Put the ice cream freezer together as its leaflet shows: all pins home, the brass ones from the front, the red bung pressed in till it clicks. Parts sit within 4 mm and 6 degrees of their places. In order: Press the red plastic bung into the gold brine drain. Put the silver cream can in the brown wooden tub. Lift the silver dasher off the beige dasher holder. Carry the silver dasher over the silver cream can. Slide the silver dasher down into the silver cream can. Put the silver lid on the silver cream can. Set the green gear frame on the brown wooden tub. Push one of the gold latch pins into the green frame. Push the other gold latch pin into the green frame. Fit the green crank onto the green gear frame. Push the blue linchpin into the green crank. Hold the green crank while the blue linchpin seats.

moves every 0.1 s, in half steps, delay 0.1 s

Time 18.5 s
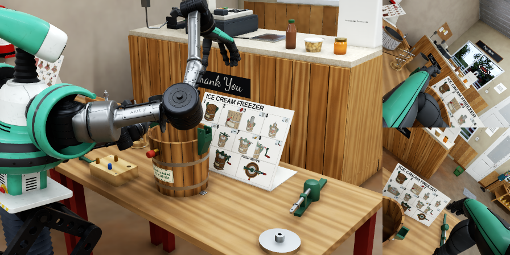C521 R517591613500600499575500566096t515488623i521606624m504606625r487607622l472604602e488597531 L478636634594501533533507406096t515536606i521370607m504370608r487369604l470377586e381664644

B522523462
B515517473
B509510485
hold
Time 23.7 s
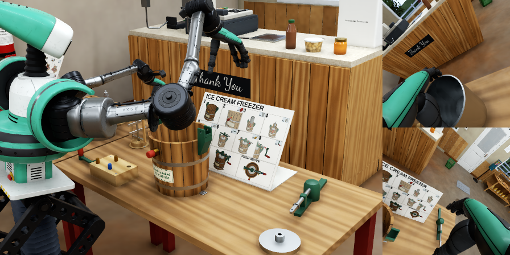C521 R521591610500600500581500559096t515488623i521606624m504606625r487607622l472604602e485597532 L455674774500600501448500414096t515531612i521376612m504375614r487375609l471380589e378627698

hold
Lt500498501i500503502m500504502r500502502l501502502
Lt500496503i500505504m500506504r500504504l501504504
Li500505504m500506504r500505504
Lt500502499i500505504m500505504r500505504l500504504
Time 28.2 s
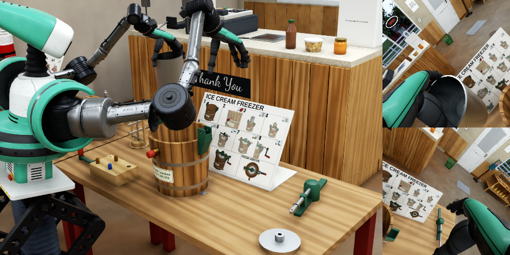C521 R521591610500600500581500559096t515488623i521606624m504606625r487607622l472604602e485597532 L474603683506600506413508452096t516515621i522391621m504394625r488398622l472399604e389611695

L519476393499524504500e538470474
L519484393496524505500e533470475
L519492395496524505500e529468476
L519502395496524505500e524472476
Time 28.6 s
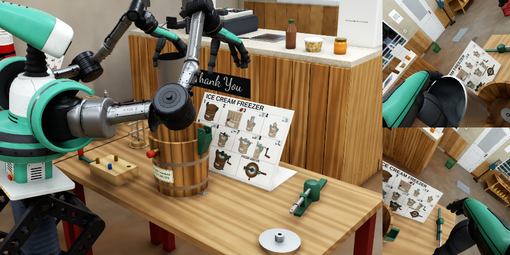C521 R521591610500600500581500559096t515488623i521606624m504606625r487607622l472604602e485597532 L479601660502600503405503468096t516516620i522392622m504394625r488398622l472399604e397605689

L516524402494522505500e521492479
L512544416494520505500t497478504i498523505m501521501e512504489
L508566448497514503500e499522502
L504578480e488540511
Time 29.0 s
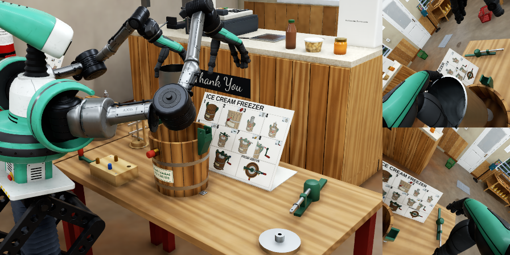C521 R521591610500600500581500559096t515488623i521606624m504606625r487607622l472604602e485597532 L481610645500600501402500480096t516516620i521392622m504395626r488399623l472399604e400605686

L501586498498502499500e483550514
L497584501e481550513
L498584499e480548510
L500584500e481544508
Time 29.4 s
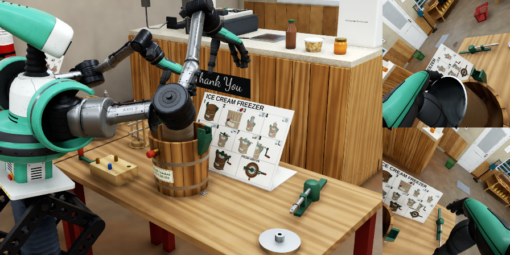C521 R521591610500600500581500559096t515488623i521606624m504606625r487607622l472604602e485597532 L481629644500600500402500481096t516516620i521392622m504395626r488399623l472399604e396616689

L500584500e482552503
L497584501
L498584499
L500580500
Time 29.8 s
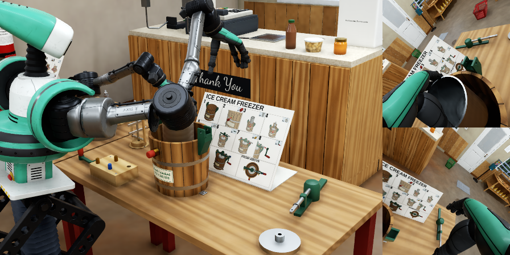C521 R521591610500600500581500559096t515488623i521606624m504606625r487607622l472604602e485597532 L481651644500600500402500481096t516516620i521392622m504395626r488399623l472399604e392627689

L500568500
L498550499
L498526499
hold
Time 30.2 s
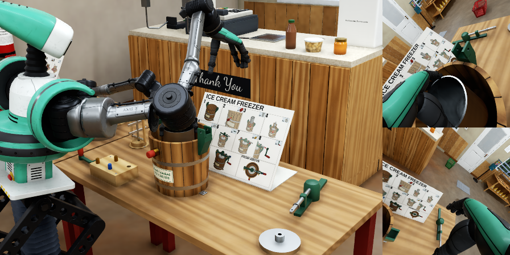C521 R521591610500600500581500559096t515488623i521606624m504606625r487607622l472604602e485597532 L481661644500600500402500481096t516516620i521392622m504395626r488399623l472399604e389632689

hold
hold
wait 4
L499502502
L501510504
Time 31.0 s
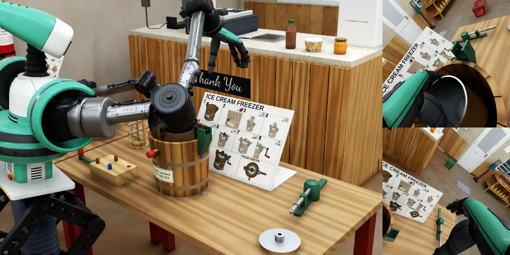C521 R521591610500600500581500559096t515488623i521606624m504606625r487607622l472604602e485597532 L481661644500600500402500481096t516516620i521392622m504395626r488399623l472399604e389632689

L501514504501500498500
L501512504
L499512502
L498512499
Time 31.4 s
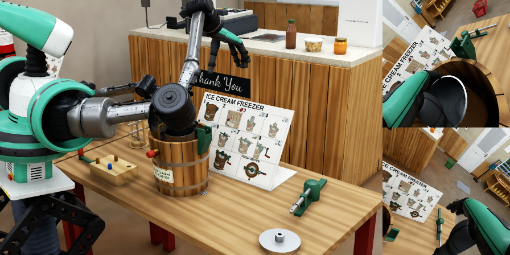C521 R521591610500600500581500559096t515488623i521606624m504606625r487607622l472604602e485597532 L481665645501600500402501481096t516516620i521392622m504395626r488399623l472399604e388634689

L498512499498498499500
L500510500
L500504500500500500500
hold
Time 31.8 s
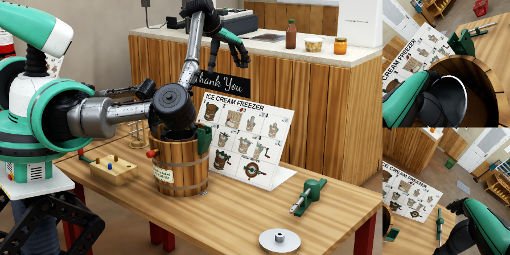C521 R521591610500600500581500559096t515488623i521606624m504606625r487607622l472604602e485597532 L481667645501600500402501480096t516516620i521392622m504395626r488399623l472399604e387635689

hold
L498500499t498488503i499511503m500510501r500502501
Lt500499500i500500501m500500501r500500501
Lt500501500i500499500m500499500r500499500l500499499
Lt500502499i500500499m500499499r500499500l500498499
Lt499502499i500501499m500499498r500498499l500497498
Lt499502499i500499499m500498498r500497499l500497498
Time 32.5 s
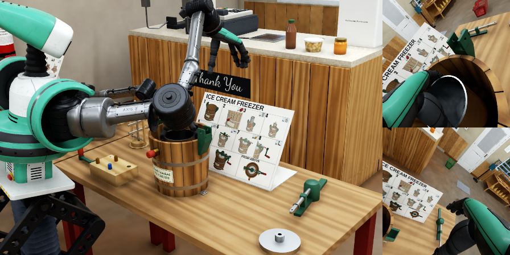C521 R521591610500600500581500559096t515488623i521606624m504606625r487607622l472604602e485597532 L481667645501600500402501480096t517519619i522388620m504392625r488396623l472397603e387635689

Lt500507496i499493495m500492494r500491495l500491494
Lt502508495i499492495m500489493r500486492l500489493
Lt500505496i499495497l500491493
Lt498500500i500499500r500492496l500495496
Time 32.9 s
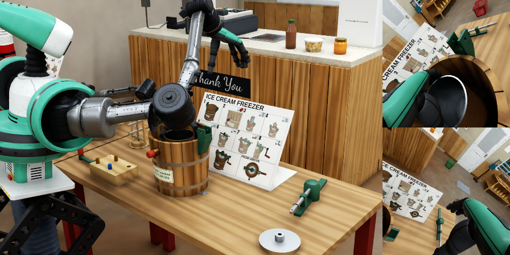C521 R521591610500600500581500559096t515488623i521606624m504606625r487607622l472604602e485597532 L481667645501600500402501480096t517527614i521381615m504382618r487383615l472387596e387635689

hold
Lt499499501l499497497
hold
hold
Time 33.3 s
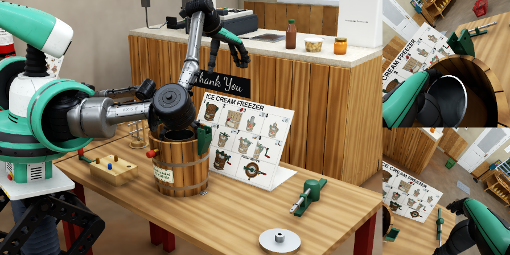C521 R521591610500600500581500559096t515488623i521606624m504606625r487607622l472604602e485597532 L481667645501600500402501480096t515525616i521382616m504380617r487380614l472386595e387635689

L500480500
L500460500
L501446498e511472506
L498444499
